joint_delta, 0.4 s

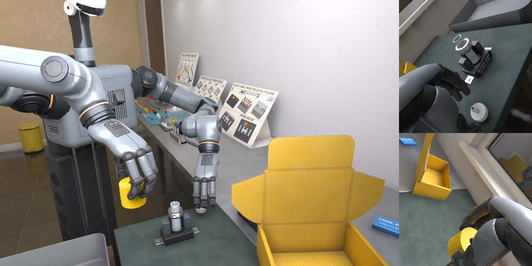R joints 126 94 -123 114 -91 49 -140, 533 -237 235, -1 0 -100, 100 6 -1, 37, tips 17 20 124, 26 71 124, 6 77 124, -14 68 121. L joints 35 54 -51 124 56 -59 8, 489 45 50, 0 0 -100, -49 87 0, 50, tips 17 -13 124, 27 -80 125, 6 -80 124, -16 -80 121. Torso joints 663. Base. Camera 939 -558 496, -57 76 -30, 81 59 -4

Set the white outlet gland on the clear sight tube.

R500500500500500500500485t501526493i501490498m499486496r499499500 L484489483488473516498489t501493500i500505500m500504500r501506500 B500500500
